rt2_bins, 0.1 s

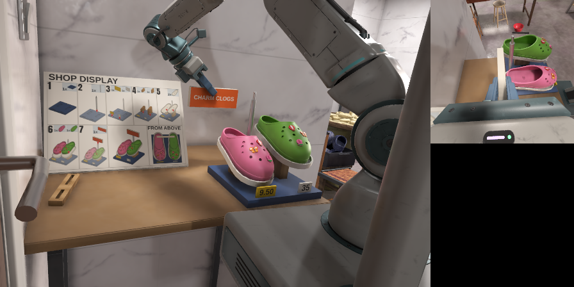R 631 93 1060, 5 -74 -67, -100 -7 1, 15. Camera -249 419 1159, 89 -36 -27, -35 -93 11

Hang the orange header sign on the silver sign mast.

0 126 115 139 128 128 128 255
